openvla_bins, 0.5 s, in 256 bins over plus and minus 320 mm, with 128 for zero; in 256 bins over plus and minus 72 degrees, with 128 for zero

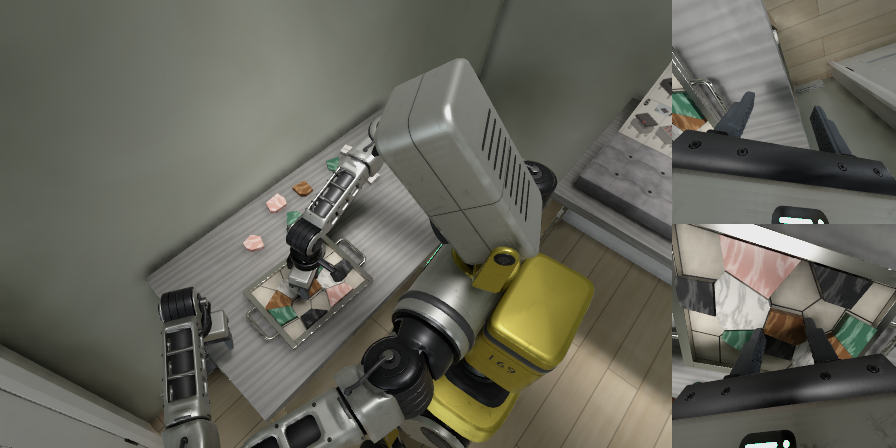R -65 148 1030, 0 58 82, -33 77 -55, 50. L -267 264 895, 0 58 82, -97 20 -15, 71. Base. Camera 1766, 0 -58 -82

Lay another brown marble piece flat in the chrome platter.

128 128 128 128 128 128 150 128 128 128 128 128 128 166 128 128 128
